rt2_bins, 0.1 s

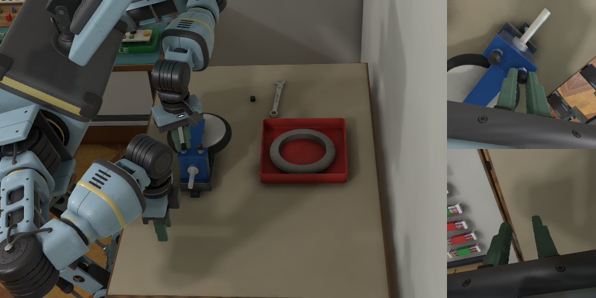R 359 -340 168, 0 0 -100, 1 100 0, 30. L 354 -33 136, 0 0 -100, -89 -46 0, 13. Base. Camera 679 -1379 1322, -12 74 -66, 99 9 -9

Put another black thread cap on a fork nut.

0 128 128 128 128 128 128 186 128 128 128 128 128 128 189 128 128 128
